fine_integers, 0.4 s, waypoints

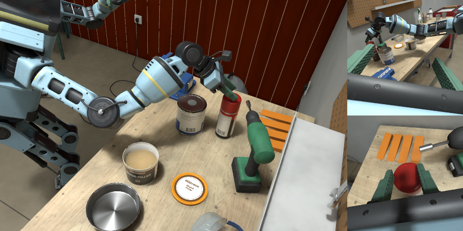R 708 -483 1099, 73 -24 -64, -33 -94 -2, 44. L 435 49 1221, -7 -100 -7, -91 9 -40, 110. Camera 275 -1130 1658, 25 70 -67, 96 -29 5
70785,-48270,109882,27001,-4807,12630,4376,43541,4866,122055,9628,-15847,14100,11000

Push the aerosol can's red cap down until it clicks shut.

71141,-48482,108102,26992,-4807,12642,4376,43538,4870,122056,9628,-15847,14101,11000
